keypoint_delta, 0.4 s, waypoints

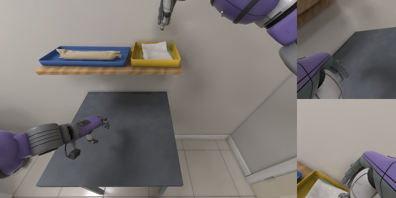R 52 103 519, -20 95 24, -9 -26 96, 20, tips 15 29 124, 21 65 126, 4 65 125, -13 65 121. L -214 477 259, 6 99 13, -42 14 -90, 59, tips 15 -10 124, 21 -84 126, 4 -84 125, -13 -85 121. Base. Head 0 45. Camera 565, 0 70 71, 100 0 0

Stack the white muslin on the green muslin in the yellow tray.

R529503459501504486497497513t500493500i500506499m500505500r500507500 L494495495498500494502498507t500503500i500497500m500497500r500497500 B500500500
